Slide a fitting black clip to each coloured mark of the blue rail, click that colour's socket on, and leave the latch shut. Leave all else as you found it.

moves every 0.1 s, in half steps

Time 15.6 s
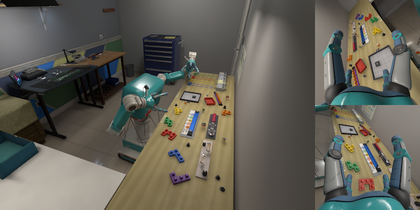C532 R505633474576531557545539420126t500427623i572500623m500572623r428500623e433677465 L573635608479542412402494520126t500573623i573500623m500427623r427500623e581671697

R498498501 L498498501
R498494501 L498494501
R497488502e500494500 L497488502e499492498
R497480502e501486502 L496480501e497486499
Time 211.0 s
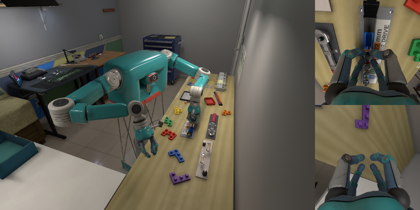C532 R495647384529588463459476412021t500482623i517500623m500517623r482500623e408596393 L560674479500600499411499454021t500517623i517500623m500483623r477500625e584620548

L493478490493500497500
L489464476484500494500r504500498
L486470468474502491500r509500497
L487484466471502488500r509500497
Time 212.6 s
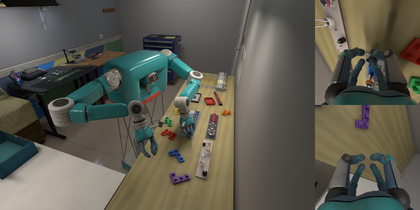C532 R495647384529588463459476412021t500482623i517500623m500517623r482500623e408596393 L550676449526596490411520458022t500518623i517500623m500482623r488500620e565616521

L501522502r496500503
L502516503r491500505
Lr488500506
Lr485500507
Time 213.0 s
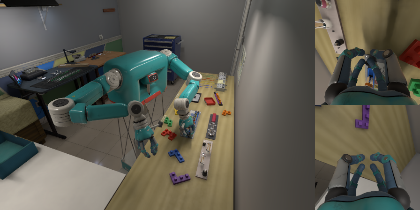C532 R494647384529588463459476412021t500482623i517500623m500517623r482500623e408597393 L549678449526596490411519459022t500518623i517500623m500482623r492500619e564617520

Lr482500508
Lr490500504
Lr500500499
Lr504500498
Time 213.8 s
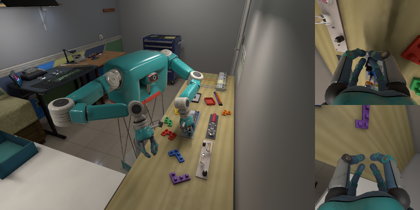C532 R495647384529588463459476412021t500482623i517500623m500517623r482500623e408596393 L551677452527596490411520458013t500512623i514500623m500486623r487500623e566617522

L514486539t500492496i489500495m500511495r512500494e530508531
L516492542t500499499i498500499m500502499r502500499
L516502542t500494497i491500496m500509496r509500496
L513512542t500494497i491500495m500509495r509500495
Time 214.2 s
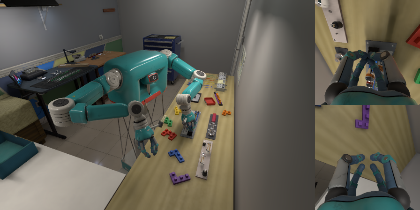C532 R495647384529588463459476412021t500482623i517500623m500517623r482500623e408596393 L555677461526596490411520458003t500508621i508500620m500492620r493500620e573619529

L513520537t500491495i487500492m500514492r514500492
L509526528t500496498i494500497m500507496r507500496
L506526520t500505503i505500504m500495503r494500503
L504520514t500502501i503500502m500498501r498500501
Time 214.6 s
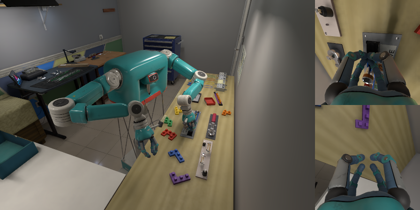C532 R495647384529588463459476412021t500482623i517500623m500517623r482500623e408596393 L556682466526596489411520458003t500508621i509500621m500491621r492500621e576622535

L503514512t500505503i504500503m500496503r495500503
L503516512t500505503
L504516509t500507504r494500503
Lt500508505r493500504
Lt500509505
Lt500510506r492500505
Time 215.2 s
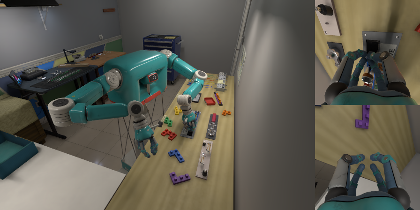C532 R494647384529588463459476412021t500482623i517500623m500517623r482500623e408597393 L557682467526596488411519458006t500507620i511500623m500488624r492500621e577622536

Lt500511506r491500505
L502510506t500520506i508500500m500493500r481500505
L499494503500500500500t500532504i516500500m500484500r470500503
L496470501t500541502i524500500m500477500r471500500
L494442499496500501500t500551496i528500500m500473500r476500498
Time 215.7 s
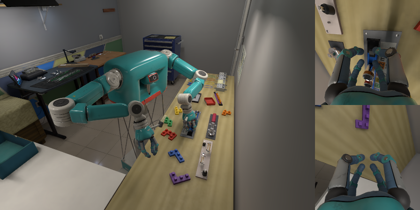C532 R495647384529588463459476412021t500482623i517500623m500517623r482500623e408597393 L557679467526596488411519458044t500533625i524500623m500476624r469500625e577620536

L501422504489502502500t500520497i523500499m500478499r484500498
L509414518479504504500t500501499i514500499r491500499
L524420537470504506500t500490502i507500500e548484576
L539436555466502503500m500497500
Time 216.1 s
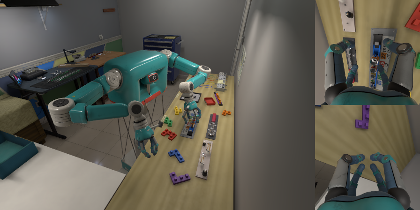C532 R495647384529588463459476412021t500482623i517500623m500517623r482500623e408597393 L559662470523594474410510458082t500551622i546500623m500455623r454500623e585614546

L548456569472502502500t500496501
L553474573480502499500
L550490568489500495500
L542496559498498494500
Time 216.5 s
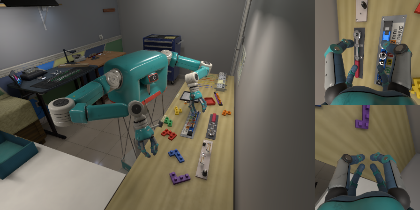C532 R495647384529588463459476412021t500482623i517500623m500517623r482500623e408597393 L570656485524588459410504457080t500547623i547500623m500454623r453500623e593613570

L533498545504498495500
L524498532505498497500
L514498522
L508498512
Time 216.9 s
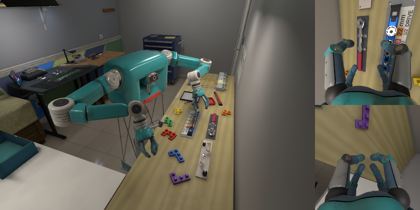C532 R495647384529588463459476412021t500482623i517500623m500517623r482500623e408597393 L576656493526588461410507456080t500547623i547500623m500454623r453500623e594611578

hold
hold
hold
hold
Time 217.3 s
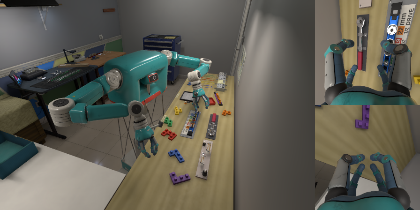C532 R495647384529588463459476412021t500482623i517500623m500517623r482500623e408597393 L576656493526588461410507456080t500547623i547500623m500454623r453500623e594611579

hold
hold
hold
hold
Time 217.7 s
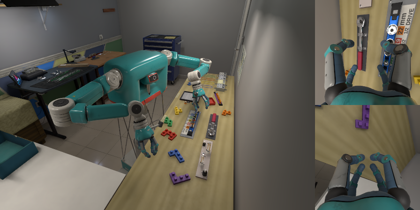C532 R495647384529588463459476412021t500482623i517500623m500517623r482500623e408597393 L576656493526588461410508456080t500547623i547500623m500454623r453500623e594611579

done
